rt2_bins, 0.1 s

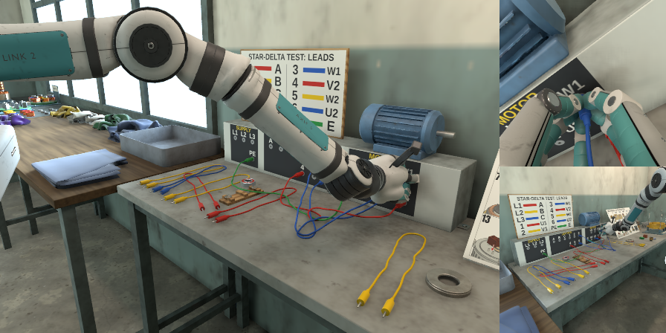R 954 -85 104, 91 30 -27, -26 -8 -96, 7, tips 0 -9 145, 10 -3 146, 8 10 147, -8 10 147, -10 -3 146. Camera 291 -667 403, 40 86 -31, 91 -42 -1

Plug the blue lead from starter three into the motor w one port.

0 130 128 128 128 128 128 171 128 128 128 128 128 128 128 128 128 128 128 128 128 128 128
